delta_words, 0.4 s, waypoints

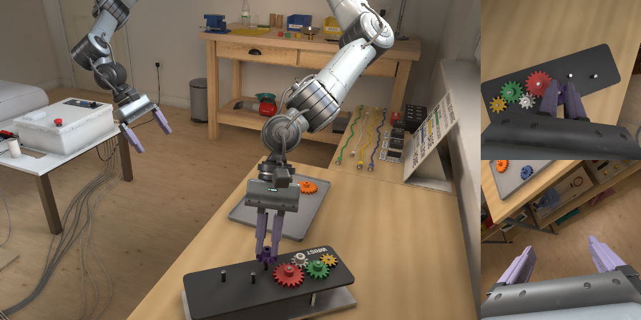R -243 446 952, 52 84 -16, -62 24 -75, 94. L 57 454 509, -10 87 -48, -98 0 21, 17. Base. Camera 573, 1 47 88, 100 -2 0

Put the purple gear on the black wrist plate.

R right 0 L down 10 close 16 B500500500
